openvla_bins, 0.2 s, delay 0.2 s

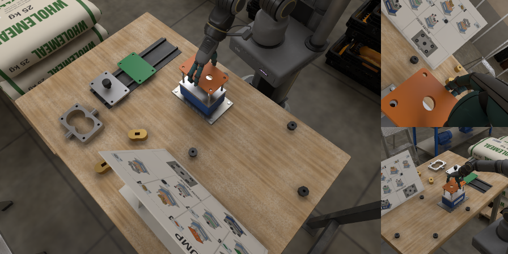R 43 -167 754, 1 45 89, -68 66 -32, 81, tips 11 -10 103, 20 87 104, 3 86 104. Base. Camera 1603, -2 -44 -90

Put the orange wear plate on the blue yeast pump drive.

128 128 128 128 129 128 220 128 128 128 128 128 128 128 128 128 128 128 128
